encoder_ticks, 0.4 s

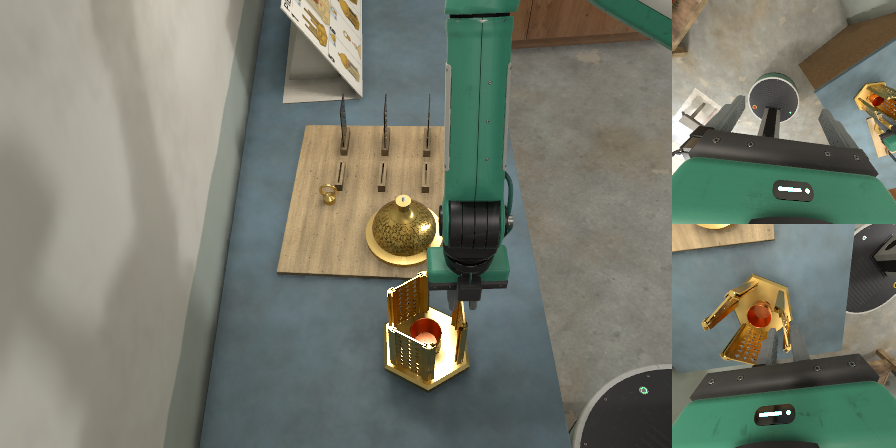R joints -37 125 -8 124 -91 34 -3, 391 -449 158, 0 0 -100, -74 67 0, 20. L joints 107 16 -94 102 -74 88 -95, 501 -27 400, 0 0 -100, 0 -100 0, 110. Torso joints 806. Base. Camera 788 -156 1026, -33 -50 -80, -75 65 -10
1625,3467,1960,3460,1009,2438,2013,20,3267,2231,981,3207,1208,3046,967,110,806,0,0,2048

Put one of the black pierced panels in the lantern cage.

1870,3464,1750,3492,1110,2464,1848,20,3267,2230,981,3206,1208,3046,966,110,806,0,0,2048
